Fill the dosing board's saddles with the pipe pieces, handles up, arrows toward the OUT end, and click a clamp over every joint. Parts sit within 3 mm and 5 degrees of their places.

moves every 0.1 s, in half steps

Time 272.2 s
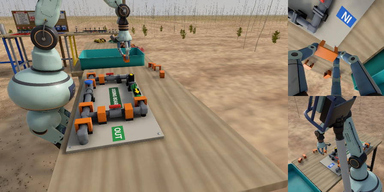C526 R468559519500600501469499595029t500444646i505504647m496504647e405441494

R456520391497512500500
R459532399497510500500
R472540427499508502500
R484544456
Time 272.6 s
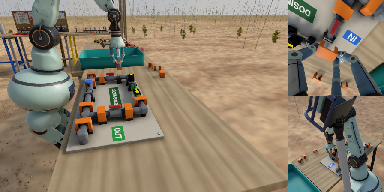C526 R459566498500600501476499597029t500444646i505504647m496504647e401438489

R494538479497502500500
R498526493
R500512500
hold
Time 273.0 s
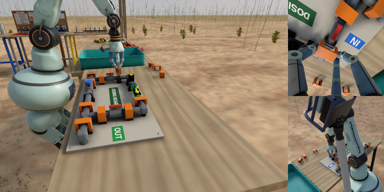C526 R458572496500600500477500597029t500444646i505504647m496504647e405440489

hold
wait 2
R500506500
R500512497502502501500
R500516497
